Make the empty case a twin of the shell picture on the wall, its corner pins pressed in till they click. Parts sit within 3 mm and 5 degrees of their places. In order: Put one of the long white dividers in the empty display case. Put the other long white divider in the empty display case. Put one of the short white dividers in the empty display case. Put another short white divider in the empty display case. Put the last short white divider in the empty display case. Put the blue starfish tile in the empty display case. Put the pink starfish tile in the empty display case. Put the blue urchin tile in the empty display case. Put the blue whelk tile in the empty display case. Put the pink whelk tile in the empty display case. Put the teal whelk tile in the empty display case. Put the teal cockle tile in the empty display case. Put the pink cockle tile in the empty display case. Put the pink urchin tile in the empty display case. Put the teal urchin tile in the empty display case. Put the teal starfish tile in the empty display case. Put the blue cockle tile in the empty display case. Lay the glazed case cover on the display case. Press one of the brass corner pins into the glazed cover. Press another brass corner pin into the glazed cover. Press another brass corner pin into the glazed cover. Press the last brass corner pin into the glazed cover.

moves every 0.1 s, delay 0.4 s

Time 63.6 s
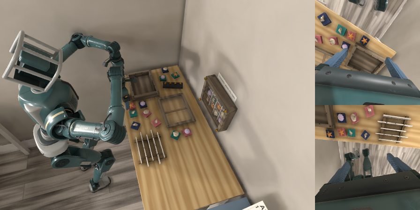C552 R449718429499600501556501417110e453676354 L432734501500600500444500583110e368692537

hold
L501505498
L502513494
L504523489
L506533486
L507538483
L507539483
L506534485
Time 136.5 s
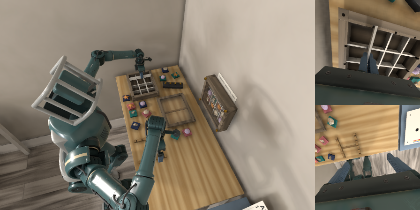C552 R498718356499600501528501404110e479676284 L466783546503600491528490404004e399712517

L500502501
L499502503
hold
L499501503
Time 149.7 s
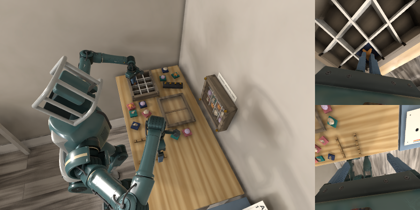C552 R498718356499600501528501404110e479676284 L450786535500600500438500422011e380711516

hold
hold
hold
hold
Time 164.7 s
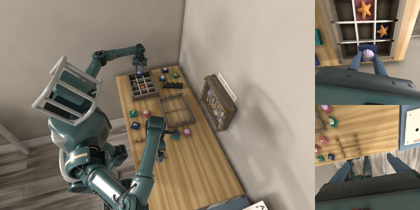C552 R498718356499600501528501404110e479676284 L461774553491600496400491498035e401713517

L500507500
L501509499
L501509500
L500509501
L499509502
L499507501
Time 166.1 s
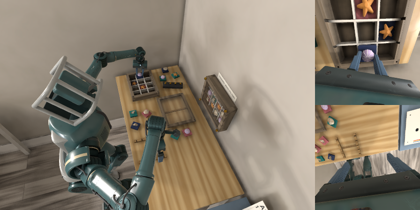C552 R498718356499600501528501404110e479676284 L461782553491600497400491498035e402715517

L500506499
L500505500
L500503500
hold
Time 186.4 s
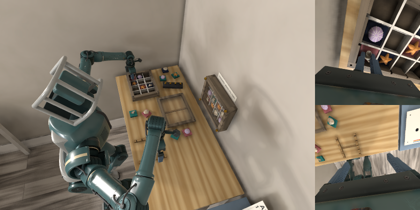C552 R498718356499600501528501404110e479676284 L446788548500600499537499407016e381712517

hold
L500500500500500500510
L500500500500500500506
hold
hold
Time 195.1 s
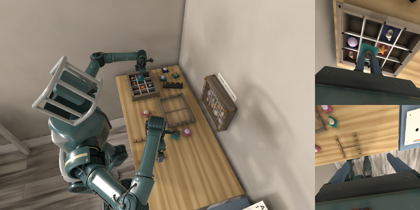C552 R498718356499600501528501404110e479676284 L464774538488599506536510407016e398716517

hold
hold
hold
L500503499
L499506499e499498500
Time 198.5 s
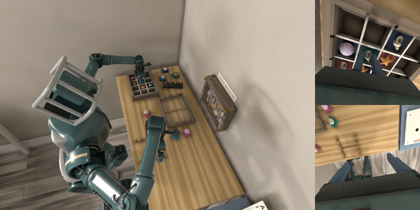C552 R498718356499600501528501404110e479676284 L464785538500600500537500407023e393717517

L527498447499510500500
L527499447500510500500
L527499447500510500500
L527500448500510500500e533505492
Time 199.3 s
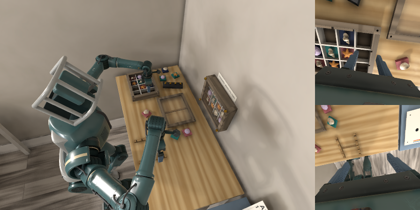C552 R498718356499600501528501404110e479676284 L483776503500600500513500401052e411720514

L527499448500510500500
L527499448500510500500
L527499448500510500500
L527499448500511500500
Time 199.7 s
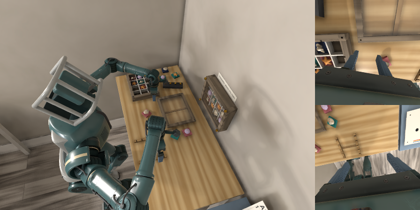C552 R498718356499600501528501404110e479676284 L495775482500600500498500400052e427723508

L527499448500511500500
L527499449500510499500
L527499448499510499500
L527499448499510499500
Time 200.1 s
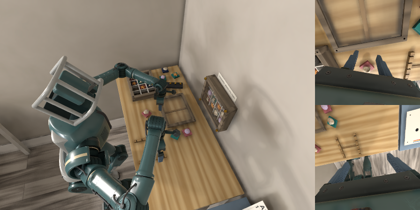C552 R498718356499600501528501404110e479676284 L508775457499600500481500402052e444724496

L527499449500511499500
L526499452500510499500
L520503462500508500500
L513506475500505500500
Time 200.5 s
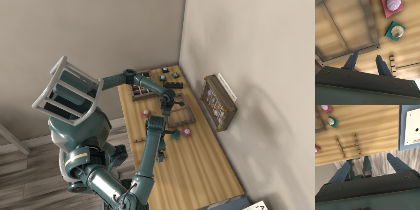C552 R498718356499600501528501404110e479676284 L519775436499600499467499406052e458724479

L507505488
hold
L500501500500500499500
hold
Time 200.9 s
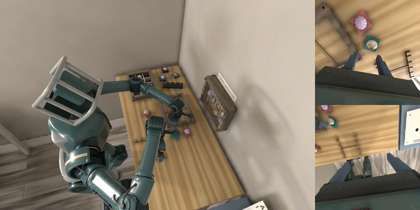C552 R498718356499600501528501404110e479676284 L527775421499600500457499410052e466722462

hold
hold
hold
L500509500
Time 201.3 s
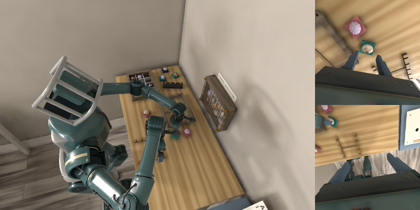C552 R498718356499600501528501404110e479676284 L528776419500600500456500410052e466722461

L500518500
L500525500
L500525501
L500520500
L500514500
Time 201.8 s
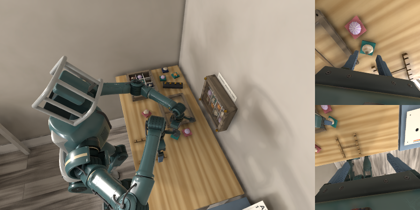C552 R498718356499600501528501404110e479676284 L529779419500600500456500410052e466724460

L500507500
hold
hold
L500500500500500500479
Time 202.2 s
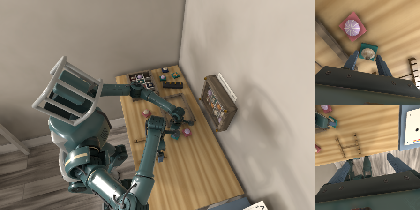C552 R498718356499600501528501404110e479676284 L529788419500600500456500410052e465728459

hold
hold
hold
hold
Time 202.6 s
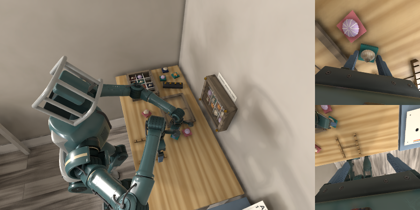C552 R498718356499600501528501404110e479676284 L528789419500600500456500410052e465728459

hold
L500486500
L500472501
L496458507500499500500
L489455516500497501500
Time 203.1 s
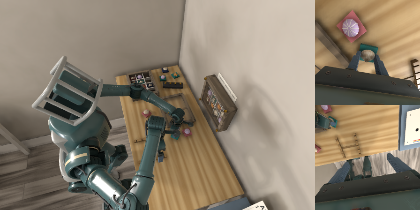C552 R498718356499600501528501404110e479676284 L528789419500600500456500410040e465728459

L478466531501493501500
L469485543501490501500
L464498551501489501500
L463501552501489501500
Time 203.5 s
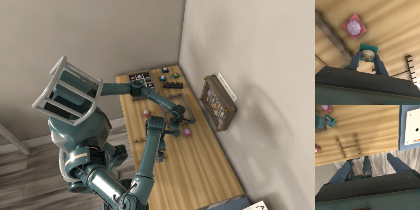C552 R498718356499600501528501404110e479676284 L527776421500600500457500410040e465722465

L463501552501489501500
L463501551502489501500
L463501552502489501500
L463501552501489501500
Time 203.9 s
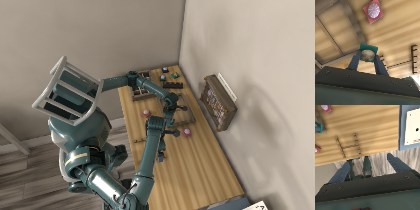C552 R498718356499600501528501404110e479676284 L515770438500600501469501405040e454721486

L463501552501489501500
L463501551502490501500
L464500551502490500500
L464500551501489500500
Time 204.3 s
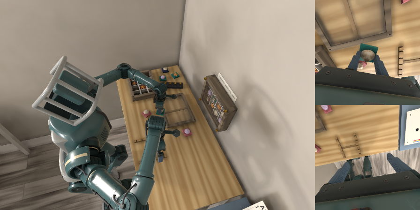C552 R498718356499600501528501404110e479676284 L499770459500600504484504401040e436721503

L464501551501489500500
L464500551502489500500
L464500551502490500500
L464500551502490500500
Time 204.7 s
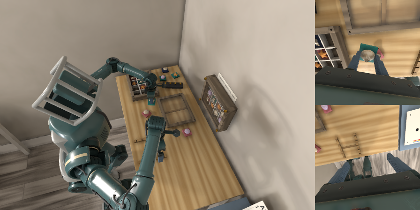C552 R498718356499600501528501404110e479676284 L484770481499600505499505400040e415719513

L465501551502489500500
L466502548502490500500
L474507537501492500500
L484511523501495500500
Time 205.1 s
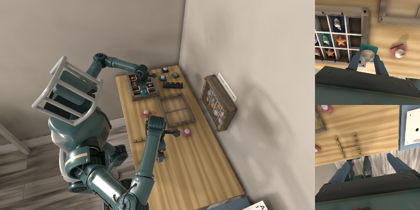C552 R498718356499600501528501404110e479676284 L468770502498600507515507401040e394715517

L493509511
hold
hold
hold
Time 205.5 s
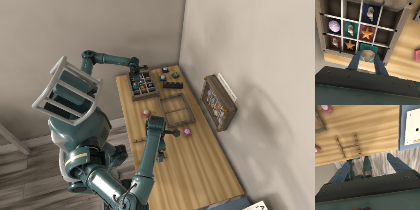C552 R498718356499600501528501404110e479676284 L455773520498600509528509404040e382711517

hold
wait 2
L500503499
L500507499500501500500
L500509499
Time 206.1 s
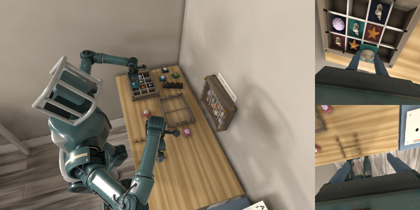C552 R498718356499600501528501404110e479676284 L455774520497600509528510405040e382711517

L500509500
L499509499
L498509499
L498507500
L499505500
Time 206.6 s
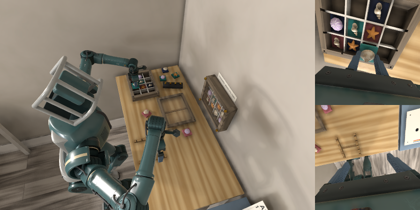C552 R498718356499600501528501404110e479676284 L455777520497600509527510404040e382712517

L500504499
L501504498499500500500
L501504499498500499500
L500505500496500499500
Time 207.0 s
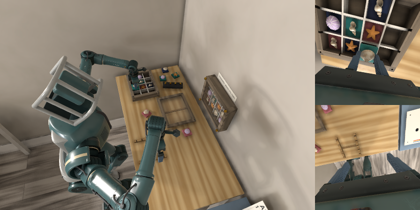C552 R498718356499600501528501404110e479676284 L454780520498600509527510404040e382712517

L500506501494500499500
L500507502493500498500
L500508501495500498500
L500508501
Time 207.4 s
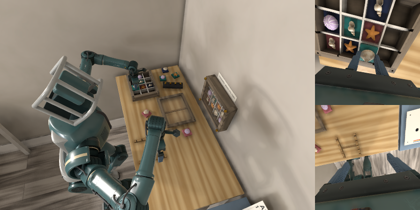C552 R498718356499600501528501404110e479676284 L455782520498600508528508404040e382712517

L500506500
L500503500
hold
hold
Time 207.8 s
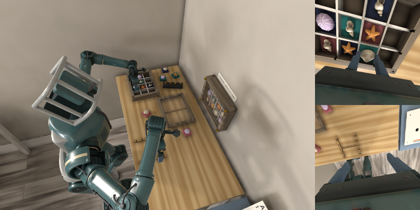C552 R498718356499600501528501404110e479676284 L455785520501600500528500404040e381712517

L500500500500500500510
L500500500500500500506
hold
hold
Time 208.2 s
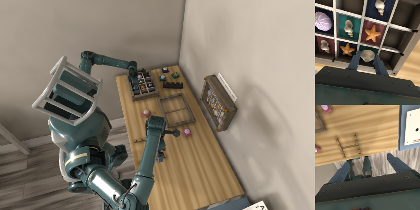C552 R498718356499600501528501404110e479676284 L455786520501600500528500404040e382713517

hold
hold
L500492500
L500484500
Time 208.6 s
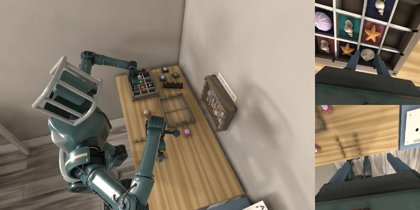C552 R498718356499600501528501404110e479676284 L455786520501600500528500404046e382713517

L500475501
L500471500
L501473500
L500480500
L500489500
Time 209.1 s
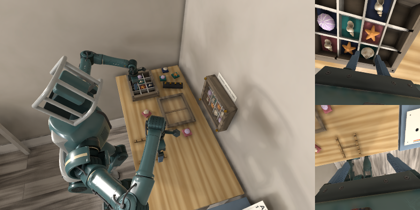C552 R498718356499600501528501404110e479676284 L455778520501600500528500404046e380712517

hold
hold
hold
hold
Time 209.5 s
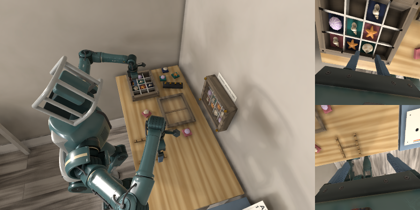C552 R498718356499600501528501404110e479676284 L455771520501600500528500404046e379710516

B503496494
B507490484
B513482473
B517475463
B521469455
B523465450
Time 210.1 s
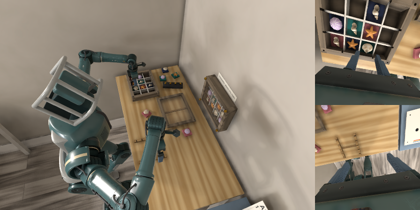C552 R499718353500600501526501404110e479676281 L458771518501600500526499403046e384710515

B524464448
B523465449
B521468453
B518472459
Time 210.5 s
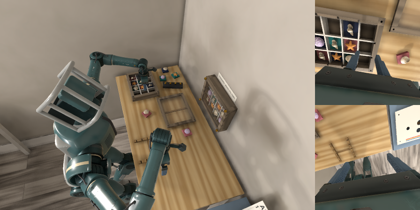C552 R505718335500600501516501401110e477676263 L482771503501600500516499401046e411710507

B515478468
L500500501 B510486478
B505494489
hold
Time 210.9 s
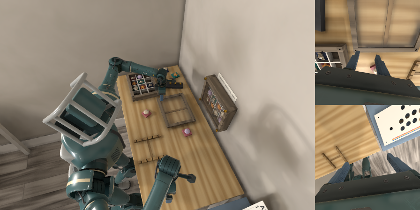C552 R510718308500600501502501400110e472676242 L511771478500600500502500400046e440710493

hold
hold
hold
L495500499500492500506
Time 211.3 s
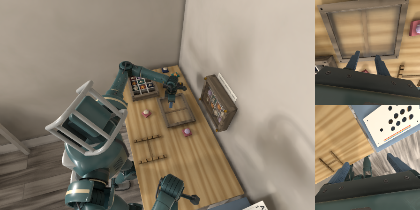C552 R511718298500600501497501400110e470676236 L521771468500600500496500400046e449710488

L490501499500483500500
L483501499500474500500
L479501499500467500500
L477501498500464501500
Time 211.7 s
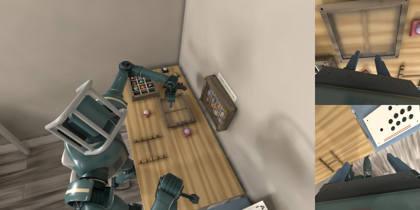C552 R511718299500600501497501400110e470676236 L521771468500600500497500400046e448710488

L477502498500463501500
L477502497500462500500
L476502498500462500500
L476502498499462500500
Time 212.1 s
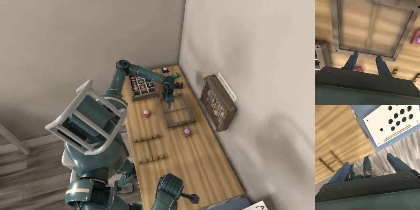C552 R511718299500600501497501400110e470676236 L514772468501600500536500407052e441707489

L476502498499462501500
L476501498500462501500e480492498
L477501498500462500500e480493497
L477502498500462500500
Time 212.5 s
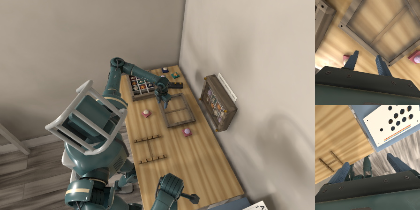C552 R511718299500600501497501400110e470676236 L504773467500600501579500439052e433702489

L476502498500462501500
L477502498500462501500
L477501498500462500500
L477502498500463500500
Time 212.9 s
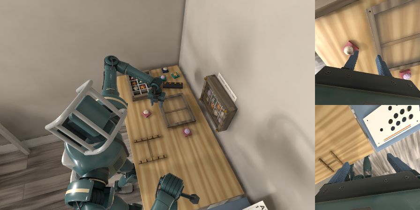C552 R511718299500600501497501400110e470676236 L494773466500600501599500489052e424698487

L478502498500465500500e481493493
L483505498500473500500
L489507499500482500500
L494506499500491501500
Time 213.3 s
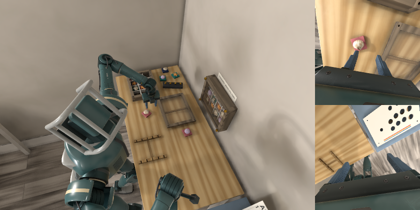C552 R511718299500600501497501400110e470676236 L483774465500600501588500548052e416694485

hold
L500500500
L500500500500500500500
hold
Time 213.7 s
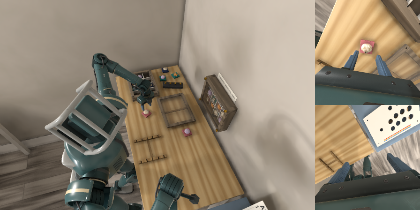C552 R511718299500600501497501400110e470676236 L478776464499600501571500571052e412692483

L500500500
hold
hold
L501509500
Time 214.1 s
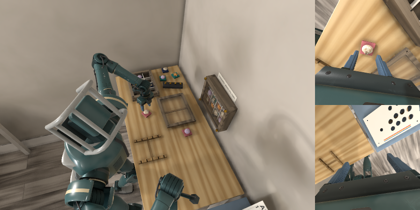C552 R511718299500600501497501400110e470676236 L478777464499600501570500571052e412692483

L501518499
L501525499
L500525499
L500520499
L500513500
L500506500
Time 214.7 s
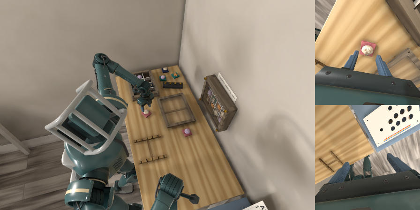C552 R511718299500600501497501400110e470676236 L478781464499600501570500571052e416693485

hold
hold
L500500500500500500479
hold
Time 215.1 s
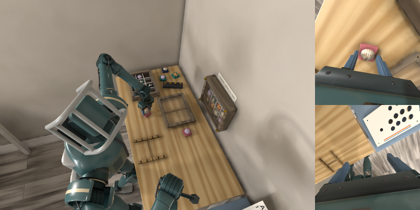C552 R511718299500600501497501400110e470676236 L478789464499600501570500571052e419695486

hold
hold
hold
hold
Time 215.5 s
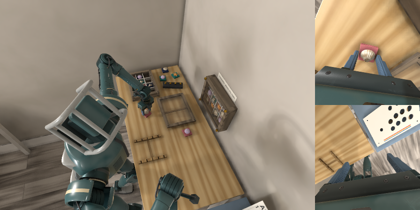C552 R511718299500600501497501400110e470676236 L478789464499600501570500571043e419695486

L500488500
L500474501
L500460506500504499500e478492491
L500455513500510500500e474493491
L501467528501521500500e480495492
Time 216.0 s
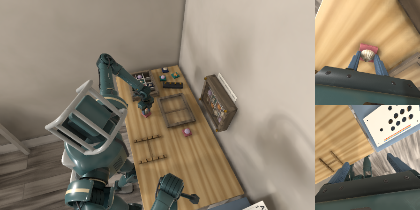C552 R511718299500600501497501400110e470676236 L478789464499600501570500571039e418694486

L501484542501532501500e489496495
L501496550501537501500e495498497
L501499552502538501500e499500499
L501500551502539501500e501502501
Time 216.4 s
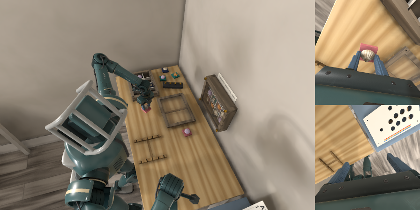C552 R511718299500600501497501400110e470676236 L478772467500600501577499564039e409691482

L501500551502539502500e504505503
L501501550502539502500
L501501551502539502500
L501500551502539502500
